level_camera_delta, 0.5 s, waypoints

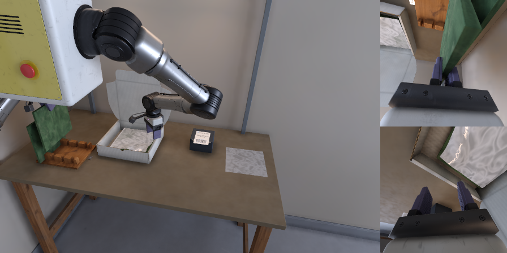R -145 665 1001, 0 100 0, -57 -1 82, 56. L -594 520 960, 6 94 34, -99 0 17, 10. Base. Camera 792, 3 53 85, 100 -5 0

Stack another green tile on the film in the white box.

R685467463500498500500 L622501539513561508490 B500500500
